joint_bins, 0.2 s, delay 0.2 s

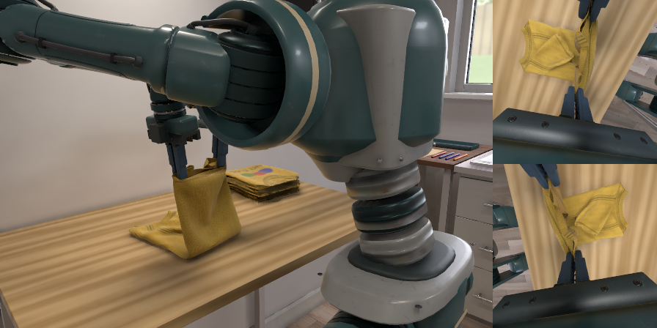R joints 87 27 -85 112 -90 87 -8, 381 -26 983, -1 14 -99, 100 5 0, 4. L joints 107 40 -107 123 98 -71 -8, 366 101 983, 2 -13 -99, -100 -5 -1, 4. Torso joints 405. Base. Camera -277 574 1186, 67 -70 -23, -73 -68 -2

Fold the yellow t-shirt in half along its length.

126 126 128 114 128 127 117 11 124 125 128 115 129 128 118 11 128 128 128 128
